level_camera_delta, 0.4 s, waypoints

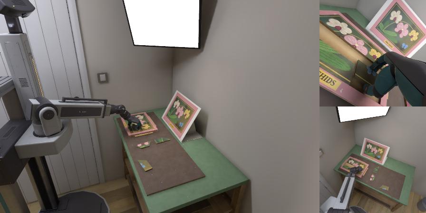R -202 827 1338, 0 100 0, 94 0 35, 44, tips 15 14 122, 24 73 123, 6 74 123, -8 29 64, -17 31 57. Base. Camera 868, 0 42 91, 100 0 0

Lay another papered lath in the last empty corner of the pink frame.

R500494500495500512502t500499500i500501500m500501500r500500499l500500501 B500500500
